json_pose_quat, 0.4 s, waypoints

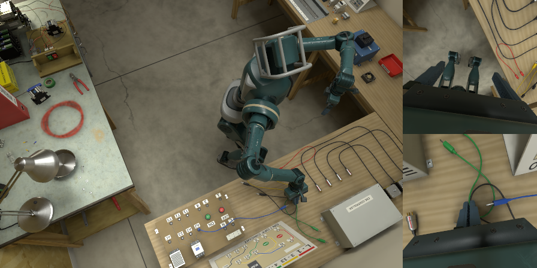R 370 -498 26, 33 -33 -89, -70 -71 0, 3. L 352 -14 249, 0 0 -100, 0 -100 0, 110. Base. Camera -15 -920 1532, -13 37 -92, 94 34 1
{"right": {"position": [0.370, -0.498, 0.026], "rotation": [0.092, 0.898, -0.368, 0.221], "gripper": 0.003}, "left": {"position": [0.352, -0.014, 0.249], "rotation": [0.000, -1.000, 0.000, 0.000], "gripper": 0.110}, "base": [0.000, 0.000, 0.000]}

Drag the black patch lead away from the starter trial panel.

{"right": {"position": [0.371, -0.497, 0.025], "rotation": [0.091, 0.899, -0.368, 0.221], "gripper": 0.000}}
